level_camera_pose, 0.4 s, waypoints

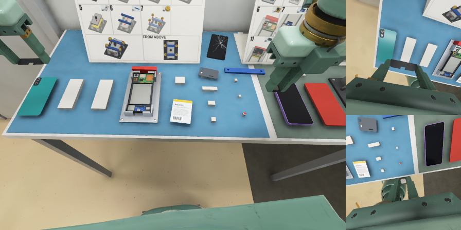R 230 273 237, 0 100 -1, 100 0 3, 18. L -356 274 326, 0 100 0, 100 0 2, 67. Base. Camera 1257, 0 86 51, 100 0 0
R557568309500600499600500503018 L411569332500600500600500502067 B500500500

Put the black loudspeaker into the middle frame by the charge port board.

R558568309500600499600500503013 L412568332500600500600500502063 B501519492
